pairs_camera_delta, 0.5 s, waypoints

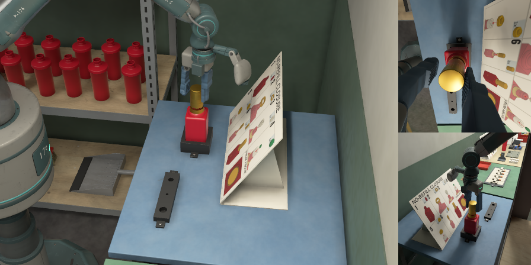R 12 -109 1628, 0 77 64, 90 27 -33, 50. Base. Camera 1955, 0 -77 -64

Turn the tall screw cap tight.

position x=+3 y=-13 z=+14 rotation rx=-0.1 ry=-40.5 rz=-33.4 | base forward=-1 left=+0 turn_left=+0.0
